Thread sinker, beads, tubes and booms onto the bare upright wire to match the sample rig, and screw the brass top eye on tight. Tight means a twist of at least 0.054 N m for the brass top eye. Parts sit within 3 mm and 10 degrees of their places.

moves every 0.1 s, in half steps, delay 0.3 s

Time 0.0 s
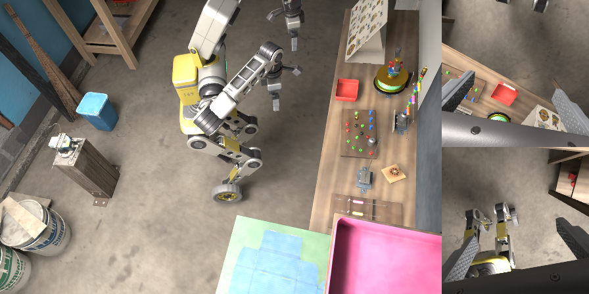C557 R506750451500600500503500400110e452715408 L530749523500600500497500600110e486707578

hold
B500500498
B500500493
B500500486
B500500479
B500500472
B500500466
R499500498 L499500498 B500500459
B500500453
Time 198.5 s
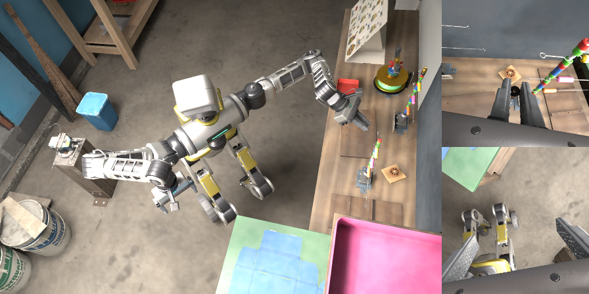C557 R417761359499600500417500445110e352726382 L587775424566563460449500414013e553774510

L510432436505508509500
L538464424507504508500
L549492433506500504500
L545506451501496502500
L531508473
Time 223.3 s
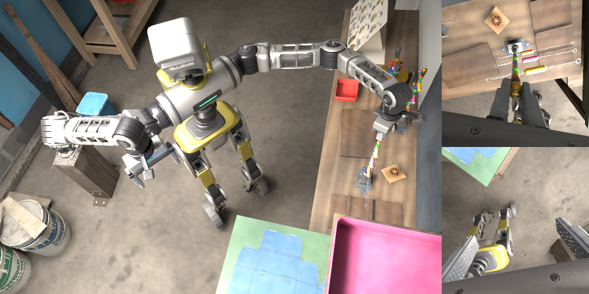C557 R417709359500600500417500445110e352673382 L591761404500600500421500439015e559721466

L502500499500604500500
L502500499500602500500
L502500499500602500500
L502500499500602500500
L502500499500602500500
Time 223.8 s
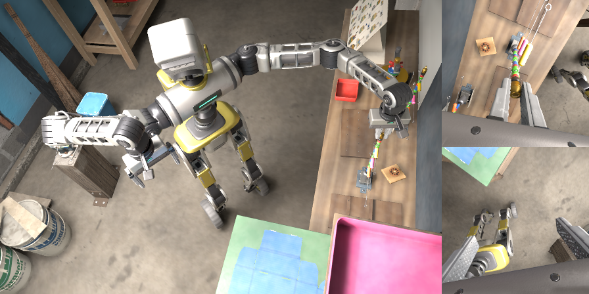C557 R417709359500600500417500445110e352674382 L591761404500600500404500529015e559720466

L502500499500602500500
L502500499500602500500
L502500499500602500500
L502500499500602500500
L502500499500602500500
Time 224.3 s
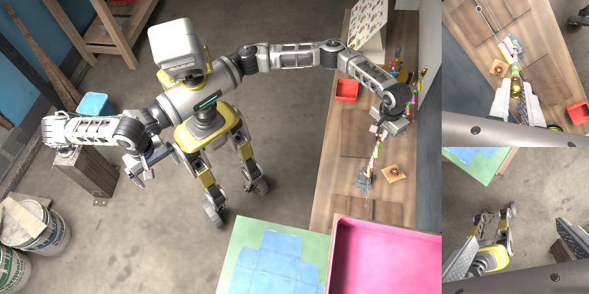C557 R417709359500600500417500445110e352674382 L591761404500600500467500594015e559720467

L502500499500602500500
L502500499500602500500
L502500499500596500500
L502500499500560500500
L502500499500522500500
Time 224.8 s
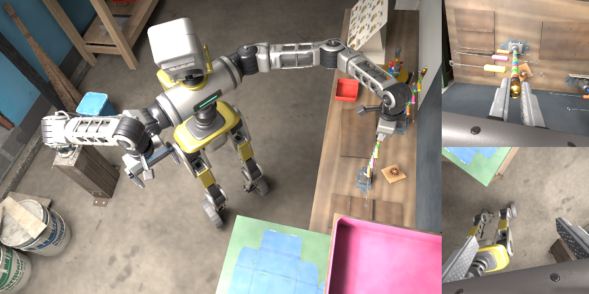C557 R417709359500600500417500445110e352674382 L591761404500600500557500582015e559720467

hold
hold
L502500499500500500511
hold
L500500500500498500500
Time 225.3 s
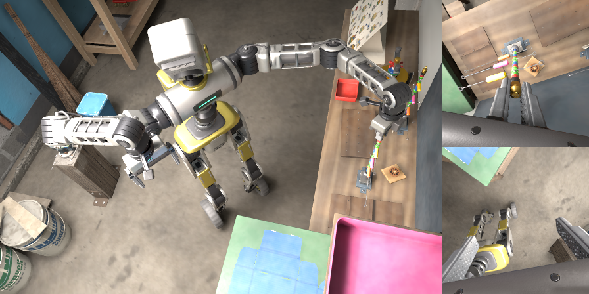C557 R417709359500600500417500445110e352674382 L591761404500600500577500564015e559720467

hold
L500500500500492500500
L500500500500458500500
L500500500500420500500
L500500500500402500500e500494500
